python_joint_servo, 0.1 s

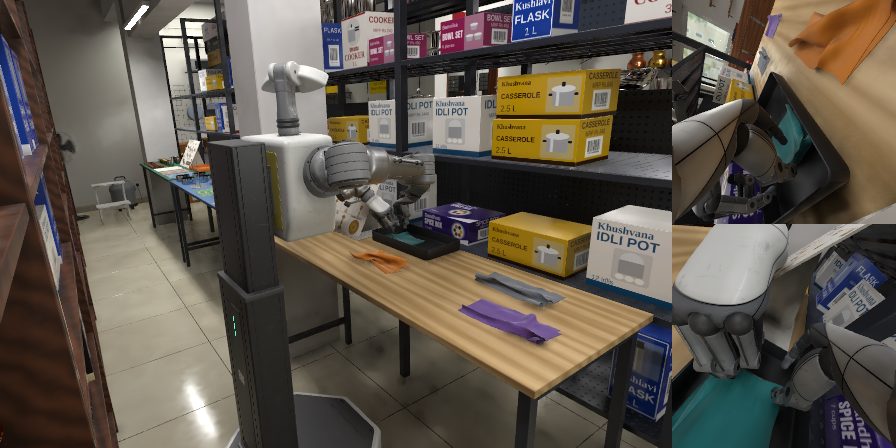R joints 85 1 -84 47 110 -44 -32, 675 235 59, -2 0 -100, 10 99 0, 19, tips 15 26 134, 16 76 135, 7 47 80, -11 43 72. L joints 72 73 -107 116 45 -8 -9, 602 235 60, 46 0 -89, 0 100 0, 19, tips 14 -26 134, 17 -76 136, 7 -47 80, -11 -43 72. Torso joints 729. Base. Camera -501 -1120 597, 51 82 -28, 84 -54 -6
right.servo_j([1.477, 0.016, -1.472, 0.818, 1.914, -0.761, -0.567])
right.gripper.move(0.019)
right.move_thumb(0.015, 0.026, 0.134)
right.move_index(0.016, 0.076, 0.135)
right.move_middle(0.007, 0.047, 0.080)
right.move_ring(-0.011, 0.043, 0.072)
left.servo_j([1.261, 1.269, -1.872, 2.033, 0.782, -0.133, -0.160])
left.gripper.move(0.019)
left.move_thumb(0.014, -0.026, 0.134)
left.move_index(0.017, -0.076, 0.136)
left.move_middle(0.007, -0.047, 0.080)
left.move_ring(-0.011, -0.043, 0.072)
torso.move(0.729)
base.move(0.000, 0.000, 0.000)

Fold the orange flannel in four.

right.servo_j([1.512, 0.060, -1.500, 0.891, 1.937, -0.746, -0.524])
right.gripper.move(0.020)
right.move_thumb(0.014, 0.026, 0.134)
left.servo_j([1.318, 1.283, -1.900, 2.063, 0.808, -0.141, -0.154])
left.move_thumb(0.015, -0.026, 0.134)
left.move_index(0.017, -0.075, 0.136)
left.move_ring(-0.011, -0.044, 0.071)
